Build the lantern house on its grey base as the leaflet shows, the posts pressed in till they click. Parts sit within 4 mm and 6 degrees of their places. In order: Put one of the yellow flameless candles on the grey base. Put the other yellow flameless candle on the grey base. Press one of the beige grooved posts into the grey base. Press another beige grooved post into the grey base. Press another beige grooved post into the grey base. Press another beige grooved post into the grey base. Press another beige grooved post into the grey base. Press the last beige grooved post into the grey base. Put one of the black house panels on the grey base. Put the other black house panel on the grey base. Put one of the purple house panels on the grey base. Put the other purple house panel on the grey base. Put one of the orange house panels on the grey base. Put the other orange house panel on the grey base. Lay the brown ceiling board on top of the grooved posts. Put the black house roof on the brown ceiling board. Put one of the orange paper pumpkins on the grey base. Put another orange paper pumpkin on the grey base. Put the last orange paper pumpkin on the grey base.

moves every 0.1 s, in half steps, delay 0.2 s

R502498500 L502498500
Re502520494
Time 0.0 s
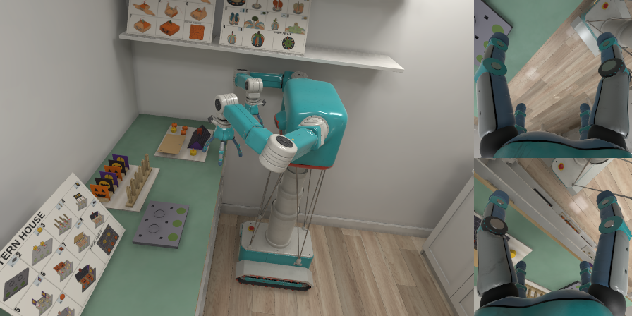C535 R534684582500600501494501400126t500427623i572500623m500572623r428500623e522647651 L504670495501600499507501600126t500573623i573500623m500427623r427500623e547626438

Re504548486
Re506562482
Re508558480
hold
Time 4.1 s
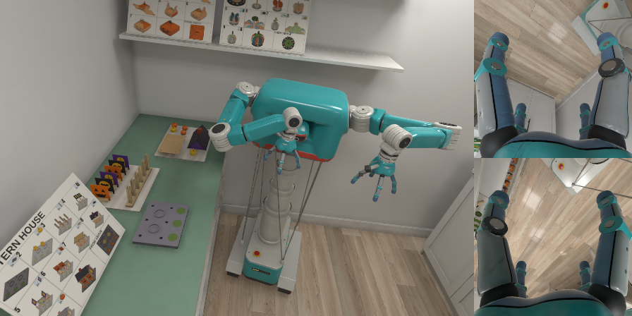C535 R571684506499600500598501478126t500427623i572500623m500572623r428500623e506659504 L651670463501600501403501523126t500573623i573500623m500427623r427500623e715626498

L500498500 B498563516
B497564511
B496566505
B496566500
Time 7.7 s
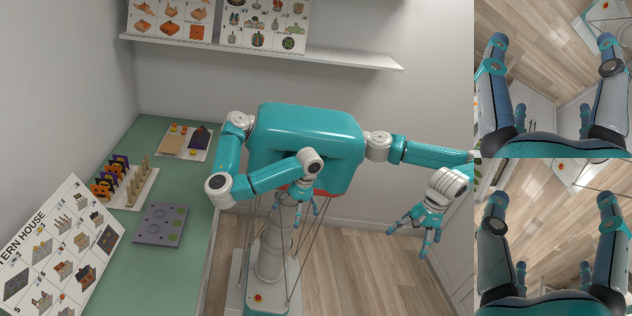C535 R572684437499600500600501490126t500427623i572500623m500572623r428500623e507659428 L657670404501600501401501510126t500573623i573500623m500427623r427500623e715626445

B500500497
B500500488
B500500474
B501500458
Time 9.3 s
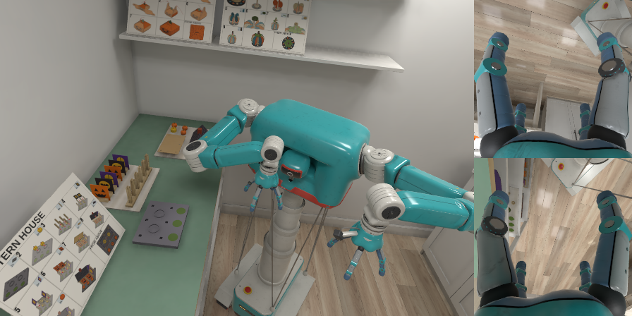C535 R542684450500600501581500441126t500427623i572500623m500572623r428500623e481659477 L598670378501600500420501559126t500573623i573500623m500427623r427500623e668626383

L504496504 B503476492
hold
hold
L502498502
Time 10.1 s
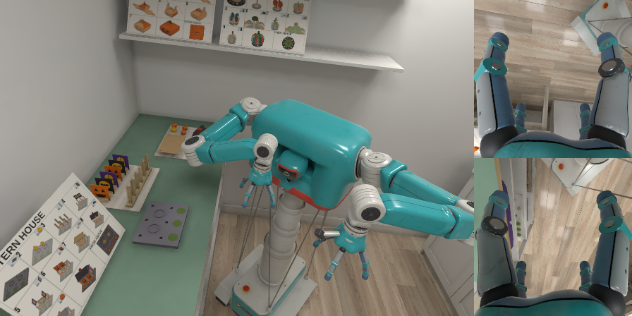C535 R539684452500600501577501437126t500427623i572500623m500572623r428500623e480659481 L592670377501600500423501564126t500573623i573500623m500427623r427500623e663626379

hold
hold
R486500506500508500500t500507500i493500500m500493500r507500500e482488512 B500500500
R466500515500516500500t500512500i488500500m500488500r512500500e461474529
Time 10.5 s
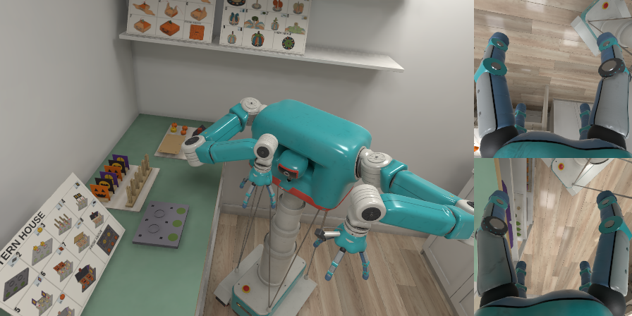C535 R539684452500600501577501437126t500427623i572500623m500572623r428500623e480659481 L592670377501600500423501564126t500573623i573500623m500427623r427500623e663626379

R449502523500526500500t500511500i489500500m500489500r511500500e443464547
R435504526500534500500t500509499i490500499m500490499r510500499e435456562
R427504526500538500500t500506500i490500500m500490500r510500500e434452574
R425504530500538500500t500505500i489500500m500489500r511500500e438450582 L500498502
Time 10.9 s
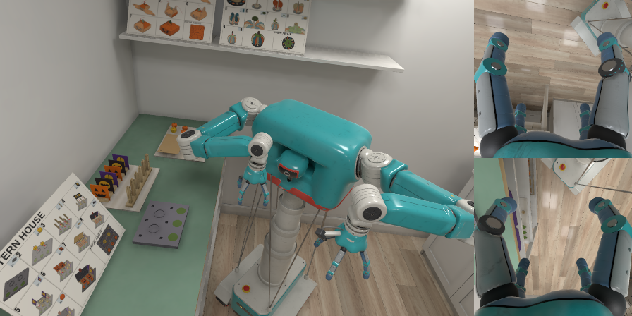C535 R531685455500600501567501426108t500439623i561500624m500561624r439500624e469652490 L592670377501600500423501564126t500573623i573500623m500427623r427500623e663626379

R425504532500538500500t500505500i488500500m500488500r512500500e448450583
R425504530500538500500t500506500i489500500m500489500r511500500e458462583
R425504528500538500500t500508500i489500500m500489500r511500500
R425506528500538500500t500508500i495500500m500495500r505500500
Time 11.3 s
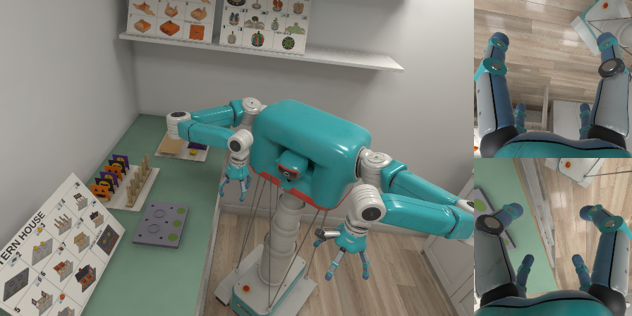C535 R514686461500600501544501410088t500446623i548500623m500548623r452500623e457642508 L592670377501600500423501564126t500573623i573500623m500427623r427500623e663626379

R425506530500538500500t500509500i495500500m500495500r505500500
R425504530500538502500t500508500i496500500m500496500r504500500
R425506530500538502500t500502500i494500499m500494499r506500499
R425504528500538500500t500513497i478500494m500478494r522500494
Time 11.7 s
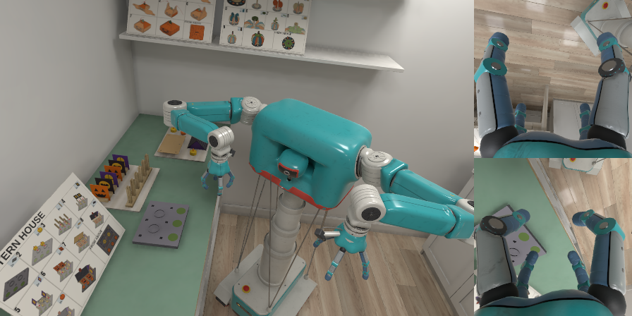C535 R498688467500600501517501401070t500457623i540500623m500540623r460500623e452641525 L592670377501600500423501564126t500573623i573500623m500427623r427500623e663626379

R425504528500538500500t500503499i497500499m500497499r503500499
R425506530500538500500t500513497i486500496m500486496r514500496
R425506530500538500500t500498501i510500502m500510502r490500502
R425504530500538502500i509500502m500509502r491500502
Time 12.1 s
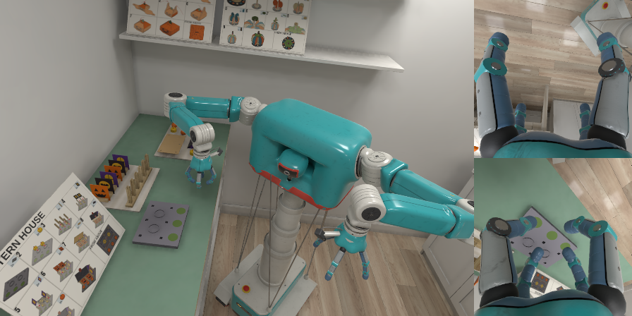C535 R481690473500600501488501401050t500465622i528500621m500528621r472500621e451640540 L592670377501600500423501564126t500573623i573500623m500427623r427500623e663626379

R425504528500538502500
R427504528500538500500
R427504530500540500500
R429504530500538500500
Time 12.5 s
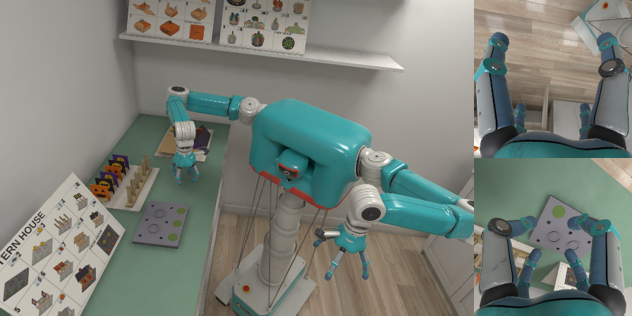C535 R465691479500600501460501408058t500464623i535500623m500535623r465500623e452639551 L592670377501600500423501564126t500573623i573500623m500427623r427500623e663626379

R433504532498538502500
R441504535498538502500 L502498500
R449504541500538500500
R455504547500538500500
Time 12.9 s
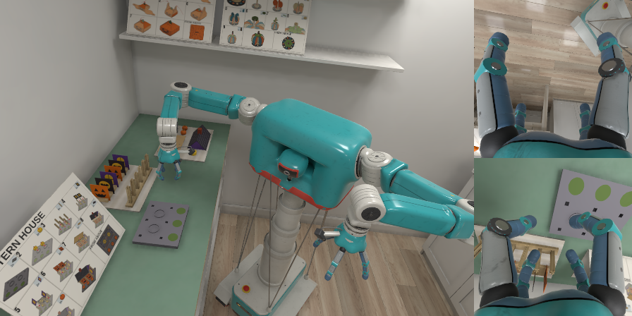C535 R449693485500600500435500424059t500464623i536500623m500536623r464500623e453637559 L592670377501600500423501564126t500573623i573500623m500427623r427500623e663626379

R461506551500538500500
R469506555500538500500
R477504557500538500500
R483504560500538500500
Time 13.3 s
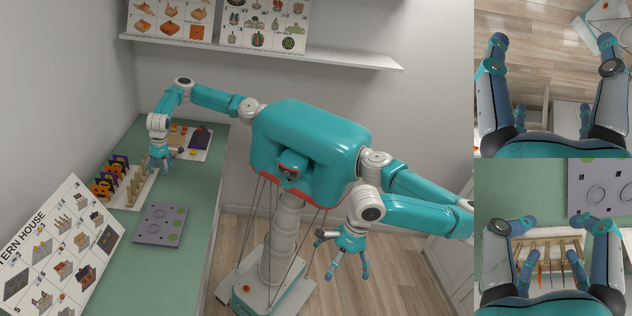C535 R440694496500600500416500445059t500464623i536500623m500536623r464500623e456634567 L592670377501600500423501564126t500573623i573500623m500427623r427500623e663626379

R488504564500538502500
R494506568500538500500
R496506572500538500500
R498504566500534500500
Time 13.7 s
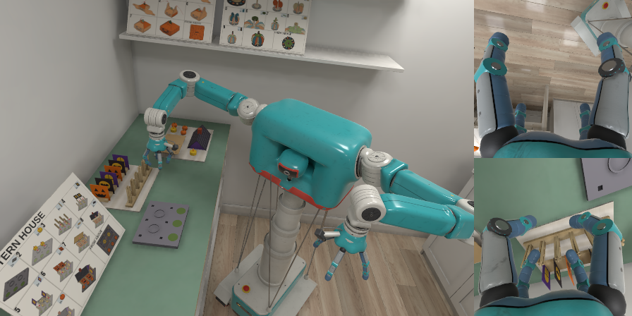C535 R436696509500600500404500471059t500464623i536500623m500536623r464500623e462628577 L592670377501600500423501564126t500573623i573500623m500427623r427500623e663626379

R499500542500522500500
hold
hold
hold
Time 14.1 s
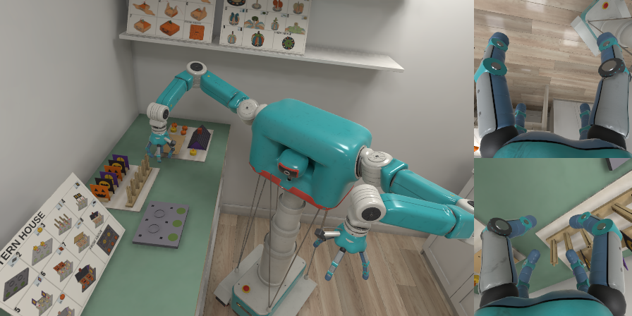C535 R436697520500600500400500491059t500464623i536500623m500536623r464500623e466623582 L592670377501600500423501564126t500573623i573500623m500427623r427500623e663626379

hold
hold
hold
R502496502
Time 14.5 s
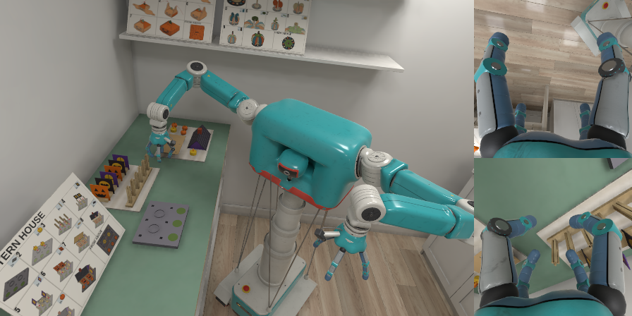C535 R436697520500600500400500491059t500464623i536500623m500536623r464500623e466623582 L592670377501600500423501564126t500573623i573500623m500427623r427500623e663626379

hold
hold
hold
R499500530500516500500
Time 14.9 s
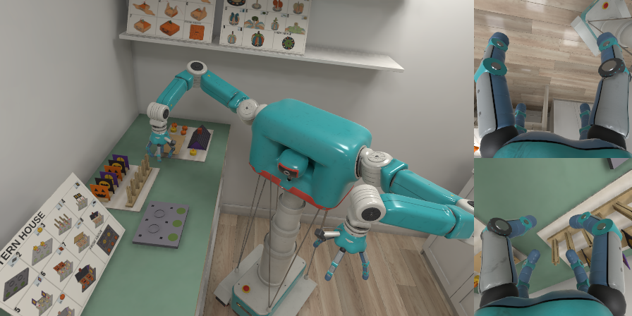C535 R436697520500600500400500491059t500464623i536500623m500536623r464500623e467623582 L592670377501600500423501564126t500573623i573500623m500427623r427500623e663626379

R497504558500532500500
R498506572500538500500
R498506572500540500500
R496504572500540500500
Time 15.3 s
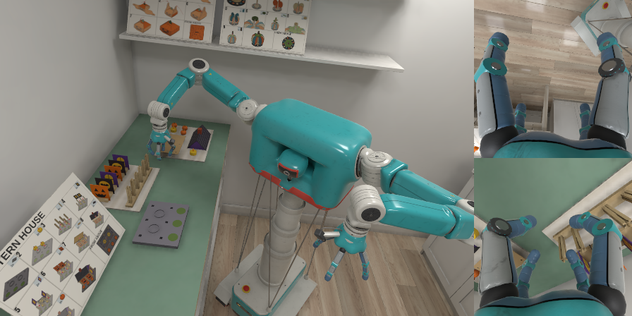C535 R436698528500600500400500506059t500464623i536500623m500536623r464500623e471617586 L592670377501600500423501564126t500573623i573500623m500427623r427500623e663626379

R498506570500538500500e536474519
R498506572500538500500
R498504570500538500500
R496504572500538500500
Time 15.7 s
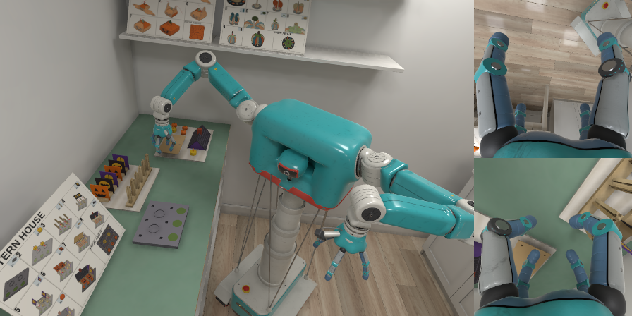C535 R435700543500600500406500534059t500464623i536500623m500536623r464500623e479611590 L592671377501600500423501564126t500573623i573500623m500427623r427500623e663626379

R496506570500538500500
R496506570500538500500
R498506570500538500500
R498504572500538500500
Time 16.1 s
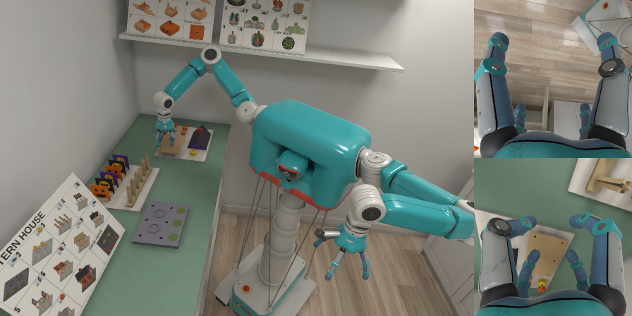C535 R434701558500600500420500560059t500464623i536500623m500536623r464500623e484606592 L592670377501600500423501564126t500573623i573500623m500427623r427500623e663626379

R498504570500538500500
R496506570500538500500
R496506570500538500500
R496506570500538500500
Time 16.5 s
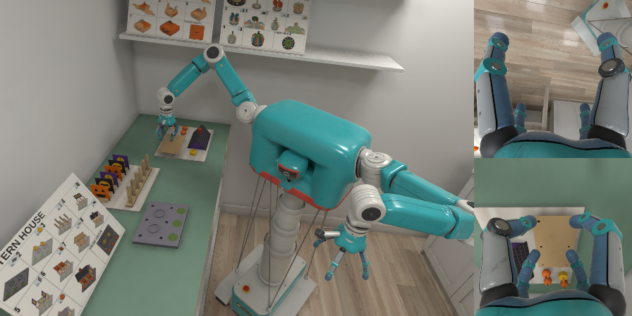C535 R433702573500600500440500580059t500464623i536500623m500536623r464500623e487604593 L592670377501600500423501564126t500573623i573500623m500427623r427500623e663626379

R498506570500538500500
R498506570500538500500
R498506570500538500500
R496506570500538500500
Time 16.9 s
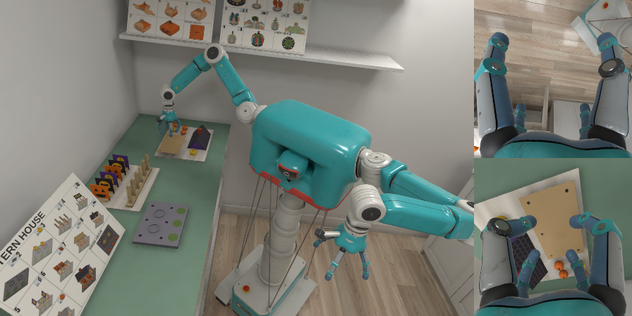C535 R432704588500600500465500594059t500464623i536500623m500536623r464500623e488604593 L592670377501600500423501564126t500573623i573500623m500427623r427500623e663626379

R496506570500538500500
R498506570500538500500
R498506570500538500500
R496506570500538500500
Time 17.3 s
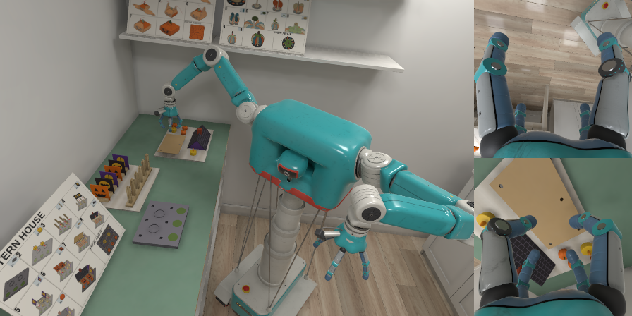C535 R432706603500600500493500600059t500464623i536500623m500536623r464500623e487607594 L592670377501600500423501564126t500573623i573500623m500427623r427500623e663626379

R496506570500538500500
R498506572500538500500
R498506570500538500500
R498506570500538500500
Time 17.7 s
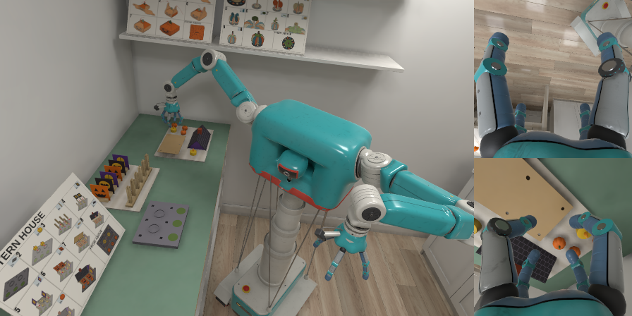C535 R431707619500600500522500598059t500464623i536500623m500536623r464500623e483611594 L592670377501600500423501564126t500573623i573500623m500427623r427500623e663626379

R498508570500538500500
R498516566500536500500
R497526556502530500500
R497536534502518500500
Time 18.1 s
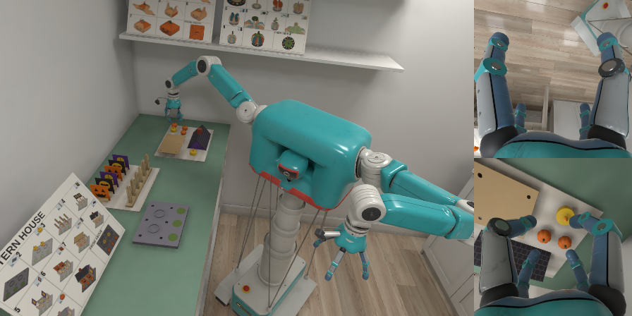C535 R430709633500600499548501587059t500464623i536500623m500536623r464500623e477620593 L592670377501600500423501564126t500573623i573500623m500427623r427500623e663626379

R498538514
R502524502
R502508500
hold
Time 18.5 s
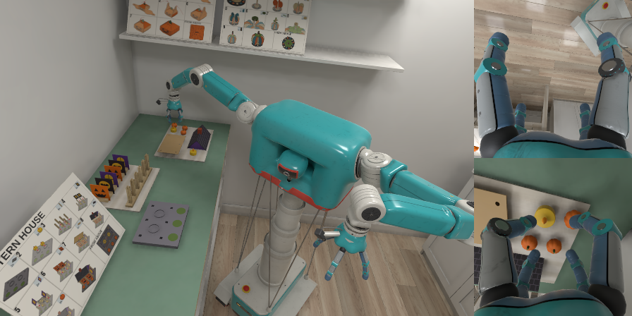C535 R430717639500600500558500582059t500464623i536500623m500536623r464500623e472629591 L592670377501600500423501564126t500573623i573500623m500427623r427500623e663626379

hold
R498508488t500504500i496500500m500496500r504500500
R495520478
R498536480t500504500i495500500m500495500r505500500
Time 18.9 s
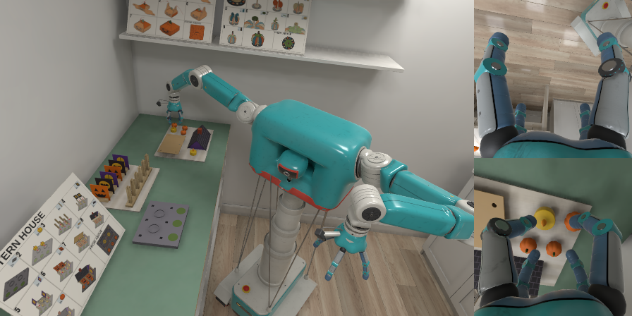C535 R430717639500600500558500582059t500464623i536500623m500536623r464500623e471629591 L592670377501600500423501564126t500573623i573500623m500427623r427500623e663626379

R498546490t500504500i496500500m500496500r504500500
R500544498t500504500i496500500m500496500r504500500e492534500
R502534500t500504500i496500500m500496500r504500500
R502516502t500504500i496500500m500496500r504500500
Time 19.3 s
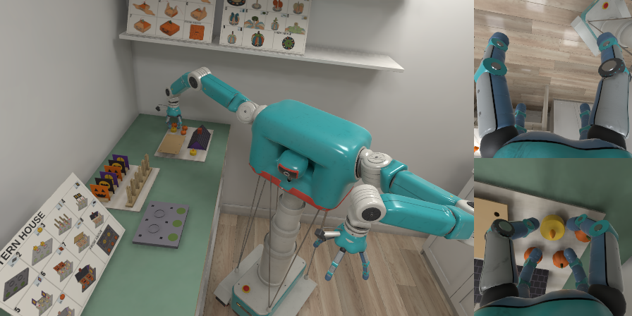C535 R429726636500600500558500582048t500469623i531500623m500531623r469500623e470634590 L592670377501600500423501564126t500573623i573500623m500427623r427500623e663626379

Rt500504500i496500500m500496500r504500500
Rt500504500i496500500m500496500r504500500
Rt500504500i496500500m500496500r504500500
Rt500504500i496500500m500496500r504500500
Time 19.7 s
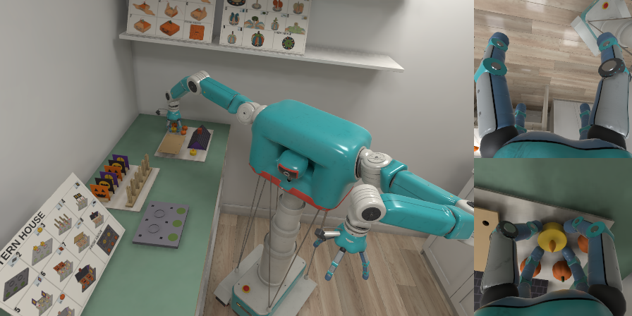C535 R429729636500600500558500582039t500474623i526500623m500526623r474500623e469636591 L592670377501600500423501564126t500573623i573500623m500427623r427500623e663626379

Rt500504500i496500500m500496500r504500500
Rt500499500i501500500m500501500r505500500
R500494500t500503499i494500498m500494498r505500498
R500478500t500508497i488500495m500487495r511500495
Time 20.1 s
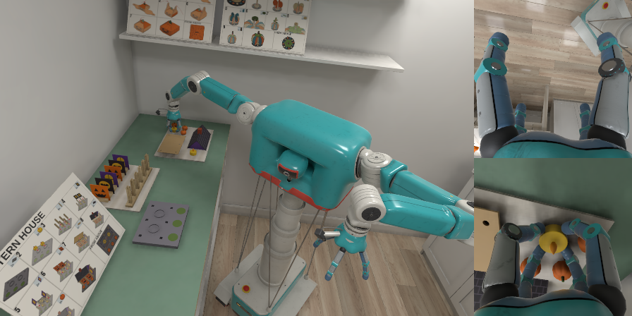C535 R429729636500600500558500582034t500477623i524500623m500524623r477500623e469636591 L592670377501600500423501564126t500573623i573500623m500427623r427500623e663626379

R502460496t500509497i487500495
R503454468500496500500
R506462436498492500500t500507497
R508476412498490500500
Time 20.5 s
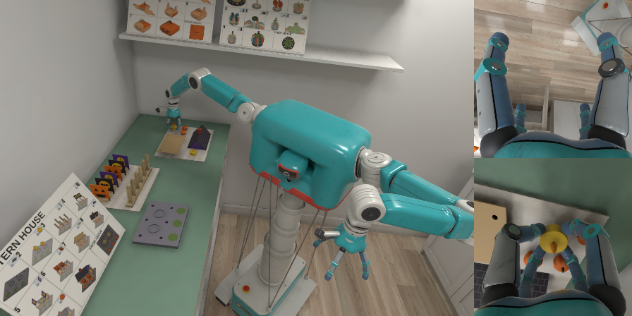C535 R429723633500600500557500582032t500478623i523500623m500523623r478500623e472628591 L592670377501600500423501564126t500573623i573500623m500427623r427500623e663626379

R510488400500488500500t500508497r510500496
R509492394500486500500
R509494394500486500500i487500495m500488495r511500496
R509494394500486500500t500508496r511500495
